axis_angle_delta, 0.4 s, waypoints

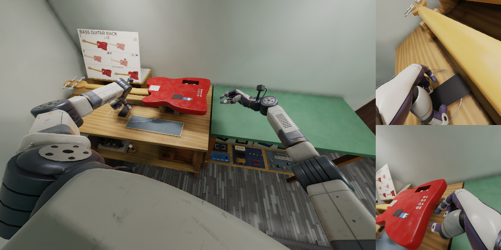R 679 93 969, -34 85 -41, 93 37 0, 10, tips 15 29 125, 16 65 125, 6 44 74, -10 40 66, -21 39 59. L 468 689 827, 3 -5 -100, 23 -97 6, 38, tips 15 -11 113, 15 -83 114, 6 -44 74, -10 -40 66, -21 -39 59. Base. Head 26 53. Camera 116 32 1440, 54 26 -80, 44 -90 0

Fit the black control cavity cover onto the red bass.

right position: 0.0 0.0 0.0; rotation: 0.77 0.56 0.32 0.2; gripper: 0.9; thumb: 0.0 0.0 0.0; index: -0.1 0.0 0.1; middle: 0.0 0.0 -0.1; ring: 0.0 0.0 -0.1; little: 0.1 0.0 0.0
left position: 0.1 -0.2 -2.0; rotation: -0.53 -0.50 0.68 0.3; gripper: 3.1; thumb: 0.0 -0.5 -0.2; index: 0.0 0.5 -0.2; middle: 0.0 0.0 -0.1; ring: 0.0 0.0 -0.2; little: 0.0 0.0 0.0
base: 0.0 0.0 0.0
head: -0.1 0.0
